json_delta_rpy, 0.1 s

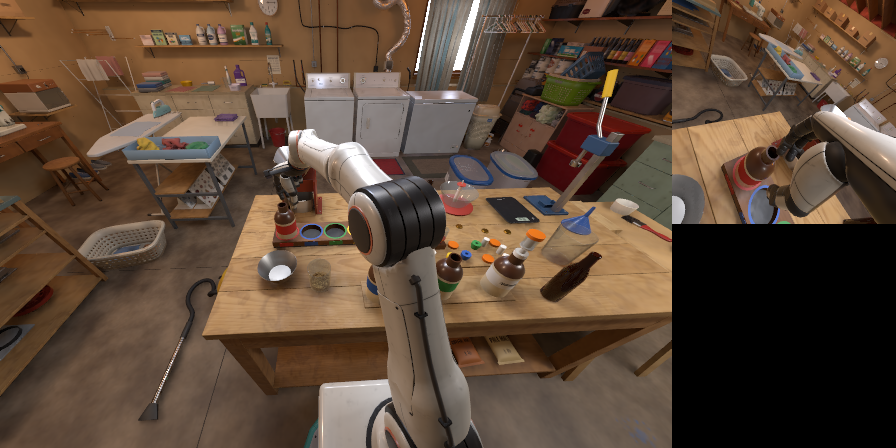R 740 296 248, 4 0 -100, 85 52 4, 54, tips 21 30 177, 34 104 178, 9 105 178, -14 58 87, -31 56 80. Base. Camera 26 153 747, 75 -4 -66, -5 -100 0

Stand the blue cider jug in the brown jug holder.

{"arm": {"position": {"x": -15.6, "y": -17.5, "z": 1.8}, "rotation": {"roll": 0.1, "pitch": 0.0, "yaw": 0.4}}}
